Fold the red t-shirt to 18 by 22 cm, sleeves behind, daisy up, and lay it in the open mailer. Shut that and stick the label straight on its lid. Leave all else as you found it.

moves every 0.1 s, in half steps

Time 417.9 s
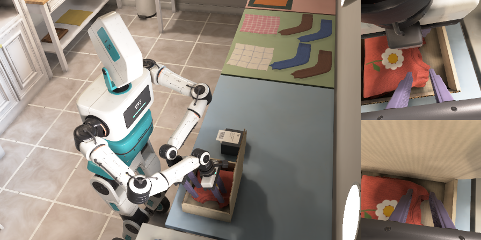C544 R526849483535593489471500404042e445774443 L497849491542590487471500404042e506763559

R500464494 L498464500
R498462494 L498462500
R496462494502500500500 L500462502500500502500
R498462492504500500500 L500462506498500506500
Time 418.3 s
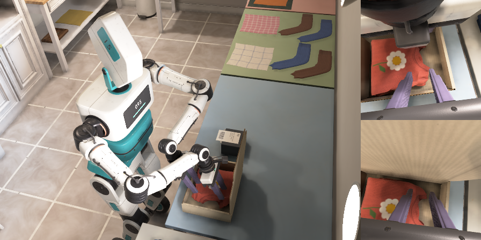C544 R525841481535593490471501404042e444770441 L497841491541590487471499404042e507758560

R493464488504500500500 L501462516498500506500
R491464487504498498500 L503462524498500506500
R489466483 L504464530498502506500
R487468481504500498500 L506466534498502506500
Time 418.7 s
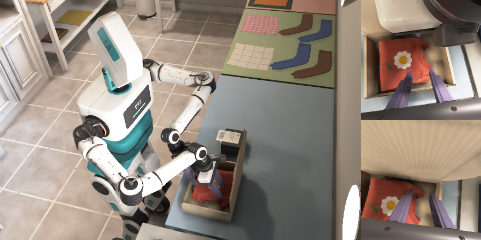C544 R523833478536593493472504404042e440767437 L498833497537592485470496405042e512753567

R487470479 L506468538498500506500
R485472479502500500500 L506472540498500504500
R487476481502498500500 L506476538498500504500
R487480483504498500500 L506478536498500504500
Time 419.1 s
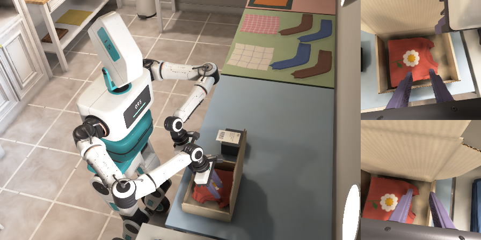C544 R520827474537593495472506404042e435765433 L499826505533593483470493405042e516750578

R487484483 L504482532500500504500
R489486485502500498500 L504484530
R491488487 L504486526500500502500
R491490487e485490491 L505488522
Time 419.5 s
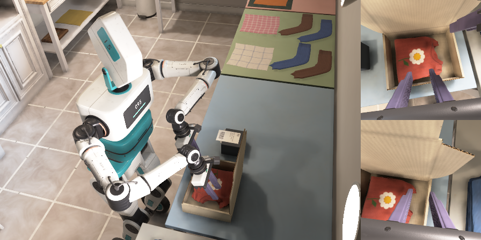C544 R518824470538592497473508404042e431764430 L500823511532593482470492405042e518748585

R493492490502500500500e492488495 L503490520500500502500
R496494492 L503494518500500502500
R496496494 L503496510500500502500
hold
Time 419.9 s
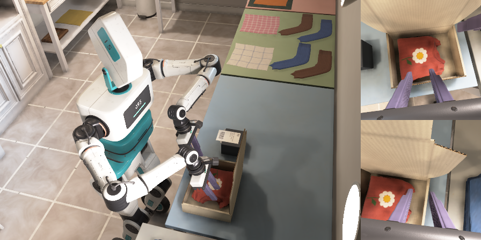C544 R517823469538592498473509404042e429762428 L500822514530594482470491405042e519747590

L500500500
hold
R502502500
R504508504
R506516506498500500496
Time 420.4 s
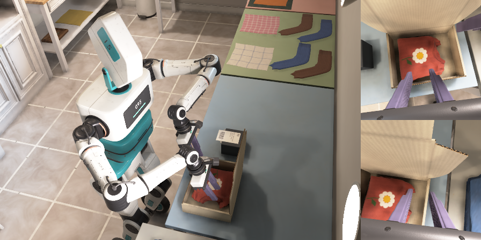C544 R517824469538592497473509404042e429762429 L500822514530594482470492405042e519747590

R510522507
R511526509498500498492
R513530511498500498500
R515534513498500498494
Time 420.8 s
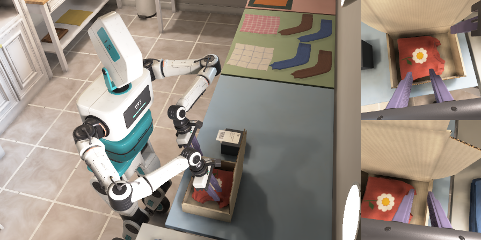C544 R520830471539592496473507404027e432765431 L500822514530594482470492405042e519747590

R519540513496502498500
R519544515496502498493
R521546515496500498500
R521548515496500498492
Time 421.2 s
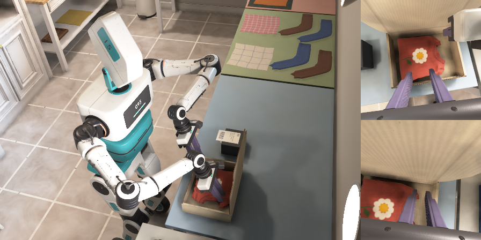C544 R524840475540591493472504404013e437769434 L500822514530594482470492405042e519747590

R519548513494502496500
R515548511494502496495
R511546509494500496500
R506542506
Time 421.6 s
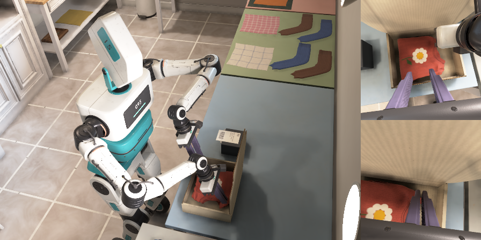C544 R527851477541590488471501404005e441775439 L500822514530594482470492405042e519747590

R504536504498500498500
R502532502
R500528502
R500524502
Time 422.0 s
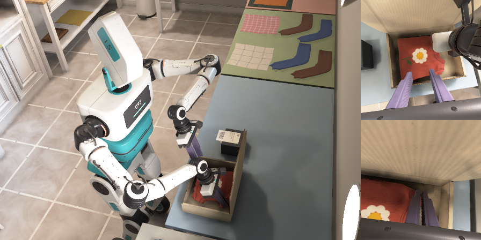C544 R528857477542590488471500404005e442779441 L500822514530594482470492405042e519747590

R500520502
R500516502
R500512500
R500510500
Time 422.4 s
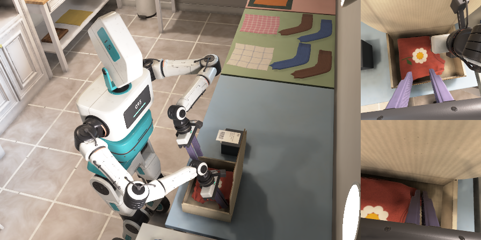C544 R528860477542590488471500404005e442781442 L500822514530594482470492405042e519747590

R500508500e504496502
R500506500
R500504498
R498504496
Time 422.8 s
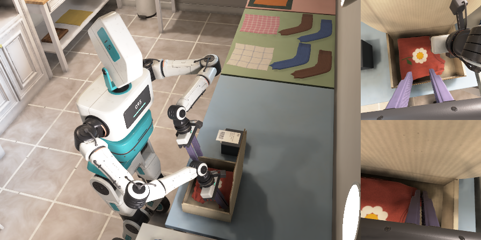C544 R528861477542590488471500404005e442780442 L500822514530594482470492405042e519747590

R498502494
R498502494
R498502492
R497502490
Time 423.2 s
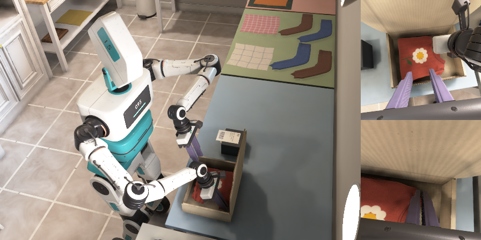C544 R527861476542590488471500404005e441780441 L500822514530594482470492405042e519747590

R497502490
R497502490
R497502488
R497502488
